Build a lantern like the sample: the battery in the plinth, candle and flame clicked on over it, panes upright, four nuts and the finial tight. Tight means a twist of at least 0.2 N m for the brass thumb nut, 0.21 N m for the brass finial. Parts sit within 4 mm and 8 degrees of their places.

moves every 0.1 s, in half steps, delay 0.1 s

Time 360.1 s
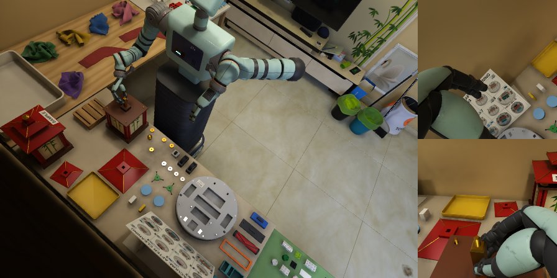C558 R449769450554569452428509431008t506530605i519549606m504551607e455772551 L534692391499600499561501580080t513510603i518411604m503410605e620654429

hold
hold
Rt502505498i499492497m500490496
Rt501502500i500497499m500497499
Rt500501500i500501500m500501500
Rt500501499i500503500m500503500
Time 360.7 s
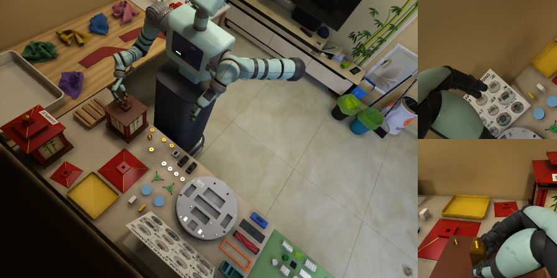C558 R449769450554569452428509431011t506527606i519549606m505551607e455772551 L534692391499600499561501580080t513510603i518411604m503410605e620654429

Rt500500499i499503500m500503500
Rt500499500i499503500m500503500
Rt501494500i500505500m500505500
Rt504491500i501508500m500508499
Rt505488499i501512499m500511498
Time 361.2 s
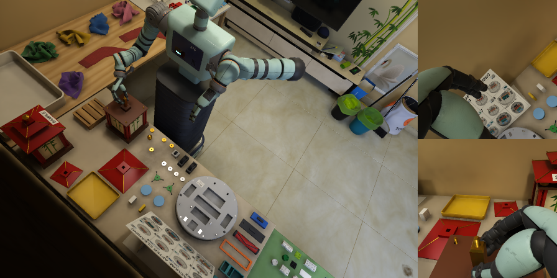C558 R449769450554569452428509431022t507522605i518555606m505558607e455772551 L534692391499600499561501580080t513510603i518411604m503410605e620654429

Rt504491499i501510499
Rt503495499i501506499m501503499
Ri501502500
R499494503
R487480513e492496503
